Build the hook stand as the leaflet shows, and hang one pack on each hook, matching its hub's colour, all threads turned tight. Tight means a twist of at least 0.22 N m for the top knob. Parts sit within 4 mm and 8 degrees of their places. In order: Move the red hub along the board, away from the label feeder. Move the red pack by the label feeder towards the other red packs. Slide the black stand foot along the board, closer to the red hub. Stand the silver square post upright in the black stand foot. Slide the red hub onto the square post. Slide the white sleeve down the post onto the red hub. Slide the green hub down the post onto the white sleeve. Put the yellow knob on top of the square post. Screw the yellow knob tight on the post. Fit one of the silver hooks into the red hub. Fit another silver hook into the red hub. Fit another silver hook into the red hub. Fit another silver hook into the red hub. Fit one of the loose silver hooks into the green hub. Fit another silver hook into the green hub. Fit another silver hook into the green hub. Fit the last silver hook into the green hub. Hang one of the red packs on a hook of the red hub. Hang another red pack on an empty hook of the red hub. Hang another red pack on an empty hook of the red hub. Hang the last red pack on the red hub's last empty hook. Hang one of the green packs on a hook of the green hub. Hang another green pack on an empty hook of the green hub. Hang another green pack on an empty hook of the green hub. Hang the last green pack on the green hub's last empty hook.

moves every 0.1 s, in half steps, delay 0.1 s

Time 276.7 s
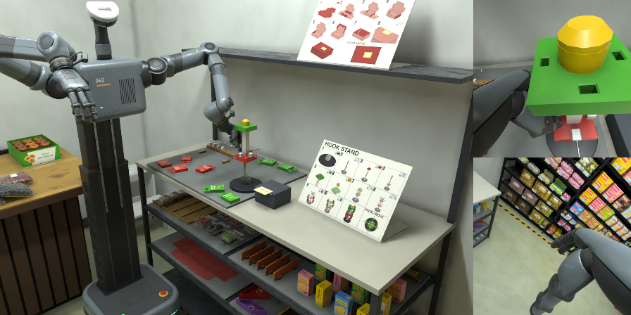C520 R386573539500600500567499426096t517487622i529606623m506607625r482607621e284528591 L505653691531589467453484413003t517469624i524444625m506455564r487458557e466551749

hold
L500510500t501496499i500503499
L500520500500498500500t501500500i500501500
L500518500t500501500i500499500
Lt500502500i500499500
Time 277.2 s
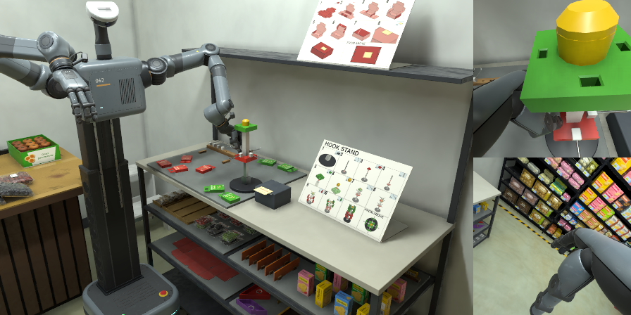C520 R386573538500600500567499426096t517487622i529606623m506607625r482607621e284528591 L505656691531589467454484413005t517470624i524443625m506455564r487458557e468553748

L500502500t500502500i500498500
L497498500t500503500i500497500
L492486507t500508500i501488500m500501504r500501503
L486472515t500511500i501484500m500501507r500501505
L478470523t500507500i501488500m500501508r500501505
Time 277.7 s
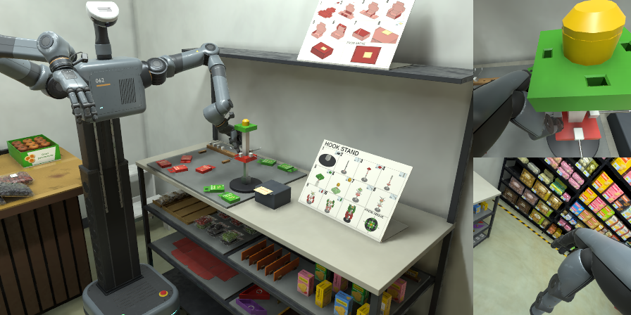C520 R386573538500600500567499426096t517487622i529606623m506607625r482607621e284528591 L503653692531589467454484413017t517477624i525433625m506456568r487459560e466550750

L470476530t500503500m500500506r500501505
L466482532502494501500i500499500m500500504r500501505
L462486531504484501500
L447496528510462503500
L430506527518442506500m500500501
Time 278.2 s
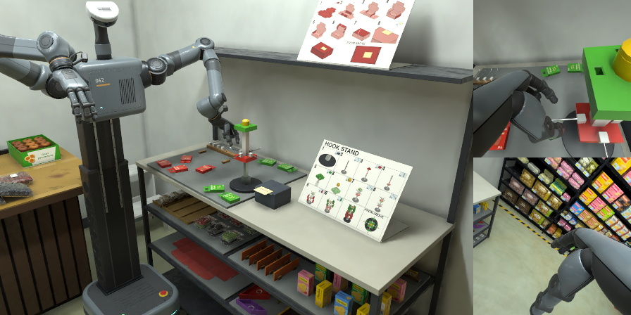C520 R385573539501600499567499426096t517487622i529606623m506607625r482607621e284528591 L493648701535590475467487407023t517481624i526427625m506456574r487460566e462546753

L420514528523434510500
L415520531523432512500
L413526537522432514500
L412528542519430514500
L413532547515430516500e510524490
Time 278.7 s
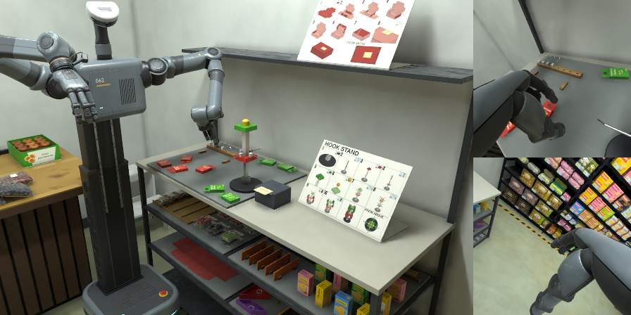C520 R386573538500600500567499426096t517487622i529606623m506607625r482607621e284528591 L470654711528595514529505404023t517481624i526427625m506456575r487460567e471558745

L415534551511430516500
L417534555505428514500
L417534561502428511500
L421534566500426507500
L426536570496426505500
